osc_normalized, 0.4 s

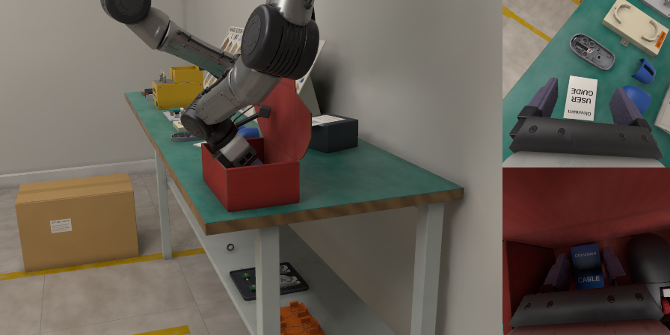R 1 22 28, 64 -8 -77, -13 -99 0, 53. L 32 376 87, -21 68 -71, 96 29 0, 85. Base. Camera -491 -1083 395, 38 88 -28, 91 -40 -3

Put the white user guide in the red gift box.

[-0.004, -0.003, 0.162, 0.000, 0.000, 0.000, -0.12, -0.012, 0.038, -0.111, -0.062, -0.032, 0.014, -0.81, 0.000, 0.000, 0.000]
